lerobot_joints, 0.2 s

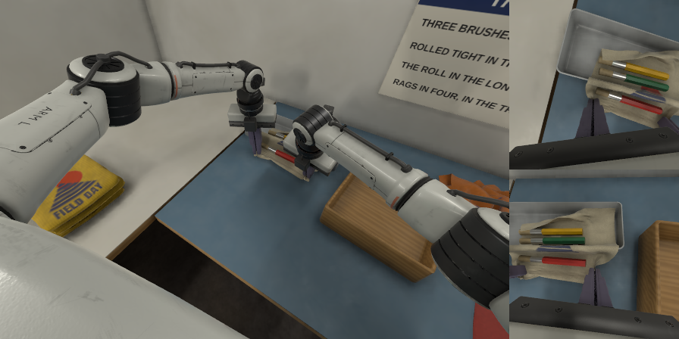R joints 70 -12 -80 46 46 -75 75, 611 78 18, 39 -2 -92, -25 -97 -8, 2. L joints 85 27 -104 50 97 -67 38, 639 258 15, 12 -5 -99, 26 -96 9, 2. Torso joints 376. Base. Head 25 48. Camera 141 33 524, 61 28 -74, 42 -91 0
{"right_j1.pos": 70.0, "right_j2.pos": -12.0, "right_j3.pos": -79.7, "right_j4.pos": 46.0, "right_j5.pos": 45.8, "right_j6.pos": -75.4, "right_j7.pos": 75.5, "right_grip.pos": 2, "left_j1.pos": 84.6, "left_j2.pos": 27.2, "left_j3.pos": -103.7, "left_j4.pos": 50.3, "left_j5.pos": 96.9, "left_j6.pos": -66.7, "left_j7.pos": 38.2, "left_grip.pos": 2, "t1.pos": 376.4, "forward.pos": 0.0, "left.pos": 0.0, "turn_left.pos": 0.0, "pan.pos": 25.1, "tilt.pos": 48.0}

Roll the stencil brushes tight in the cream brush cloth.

{"right_j1.pos": 70.0, "right_j2.pos": -11.9, "right_j3.pos": -79.7, "right_j4.pos": 46.2, "right_j5.pos": 45.9, "right_j6.pos": -75.7, "right_j7.pos": 75.3, "right_grip.pos": 0, "left_j1.pos": 84.6, "left_j2.pos": 27.6, "left_j3.pos": -103.7, "left_j4.pos": 50.8, "left_j5.pos": 96.8, "left_j6.pos": -66.6, "left_j7.pos": 37.9, "left_grip.pos": 3, "t1.pos": 376.2, "forward.pos": 0.0, "left.pos": 0.1, "turn_left.pos": 0.0, "pan.pos": 25.3, "tilt.pos": 48.0}
